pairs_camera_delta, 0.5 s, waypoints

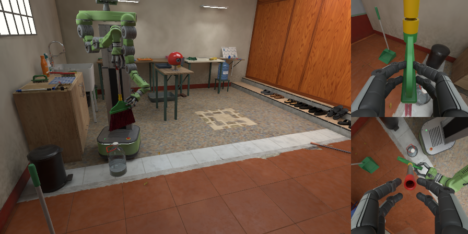R -445 -393 1550, -2 92 39, 29 -37 88, 32, tips 18 -24 147, 18 24 147, -18 23 147, -18 -24 146. L -428 -98 1732, -59 70 -40, -74 -28 61, 5, tips 18 11 146, 18 -11 145, -18 -20 145, -18 19 146. Base. Camera 1347, 2 -92 -39

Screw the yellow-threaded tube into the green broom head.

R: position x=-6 y=-8 z=+17 rotation rx=+1.1 ry=-61.8 rz=-25.9 grip=+1 thumb thumb_x=+0 thumb_y=+0 thumb_z=+0 index index_x=+0 index_y=+1 index_z=+0 middle middle_x=+0 middle_y=-1 middle_z=+0 ring ring_x=+0 ring_y=+1 ring_z=+0 | L: position x=-1 y=-1 z=+0 rotation rx=-0.4 ry=+0.1 rz=+0.0 grip=-5 thumb thumb_x=+0 thumb_y=-24 thumb_z=-13 index index_x=+0 index_y=+35 index_z=-24 middle middle_x=-1 middle_y=+35 middle_z=-18 ring ring_x=+0 ring_y=-33 ring_z=-16 | base forward=+0 left=+0 turn_left=+0.0
